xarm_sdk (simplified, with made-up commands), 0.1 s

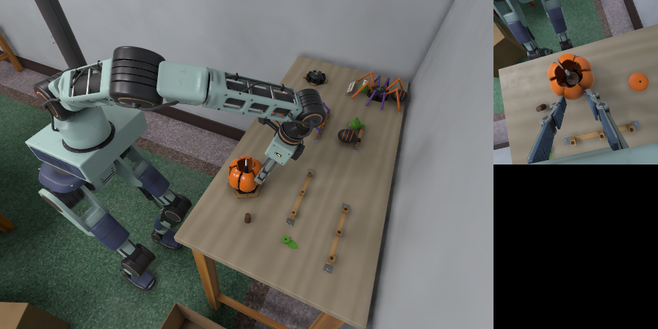R 543 148 903, -32 0 -95, 0 100 0, 47. Base. Camera 720 -367 1569, -27 59 -76, 90 43 1
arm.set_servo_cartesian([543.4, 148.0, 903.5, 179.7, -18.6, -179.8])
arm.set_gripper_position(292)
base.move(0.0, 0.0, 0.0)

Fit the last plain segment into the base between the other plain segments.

arm.set_servo_cartesian([543.4, 148.0, 898.5, 179.2, -18.8, -179.6])
arm.set_gripper_position(258)
